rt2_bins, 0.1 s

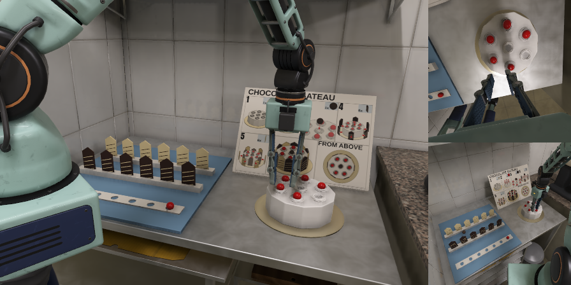R 551 -46 926, 1 -1 -100, 56 -83 1, 34. Base. Camera -16 -477 1251, 60 73 -33, 78 -63 2

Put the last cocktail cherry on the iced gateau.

0 112 144 126 128 128 128 193 128 128 128
